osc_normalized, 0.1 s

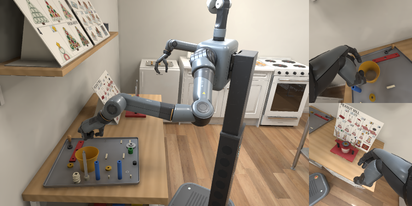R 514 -255 273, -32 13 -94, 83 51 -21, 40, tips 17 18 124, 26 75 125, 6 75 124, -15 75 121. L 399 648 191, 21 -22 -95, -74 -67 -1, 14, tips 18 -25 107, 26 -67 109, 6 -44 75, -13 -40 67. Base. Camera -257 1271 739, 44 -81 -40, -87 -49 3

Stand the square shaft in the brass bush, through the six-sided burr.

[0.000, 0.000, 0.000, 0.000, 0.000, 0.000, 0.17, 0.000, 0.000, 0.000, 0.000, 0.000, 0.000, 0.000, 0.000, 0.000, 0.000, 0.000, 0.000, -0.038, 0.127, -0.017, -0.018, -0.006, 0.035, 0.72, 0.000, 0.000, 0.000, 0.000, 0.000, 0.000, 0.000, 0.000, 0.000, 0.000, 0.000, 0.000, 0.000, 0.000, 0.000]
